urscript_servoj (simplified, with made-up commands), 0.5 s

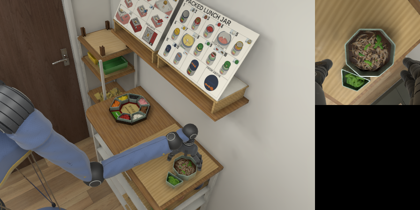R joints 16 13 43 94 -5 -113 36, 598 -731 111, 0 -1 -100, 23 -97 1, 152, tips 0 -88 176, 15 87 178, -15 87 178. Torso joints 932. Base. Camera -257 -967 1369, 65 32 -69, 48 -88 4
servoj([0.2750, 0.2237, 0.7517, 1.6393, -0.0803, -1.9787, 0.6303])
rq_move(0)
set_thumb([0.000, -0.088, 0.176])
set_index([0.015, 0.087, 0.178])
set_middle([-0.015, 0.087, 0.178])
set_torso([0.932])
set_base([0.000, 0.000, 0.0000])

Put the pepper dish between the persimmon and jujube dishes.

servoj([0.2931, 0.2300, 0.7427, 1.6013, -0.0964, -1.9598, 0.6006])
set_index([0.015, 0.086, 0.178])
set_base([0.000, 0.000, 0.0001])
